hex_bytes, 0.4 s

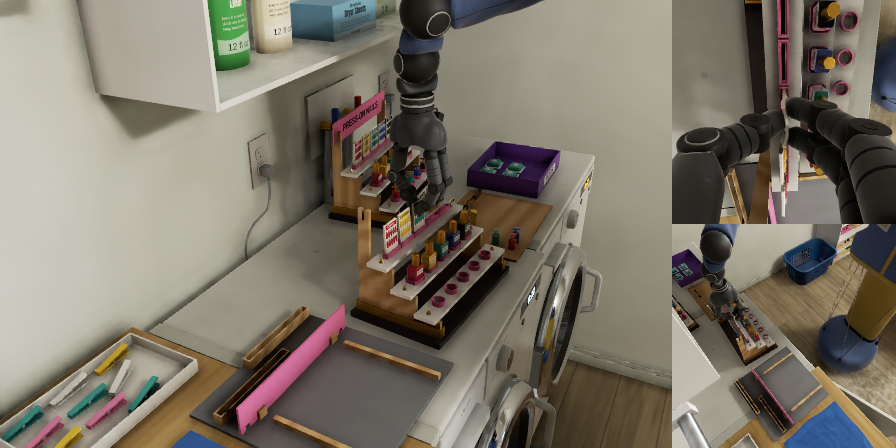R 137 526 1100, 3 100 -3, 76 -4 -64, 0, tips 0 -10 177, 15 10 178, -15 13 178. Camera 720, -2 46 89, 100 4 0

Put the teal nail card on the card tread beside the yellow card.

7FA7F182B800800800FF68007E080B80081A80980080F7FF
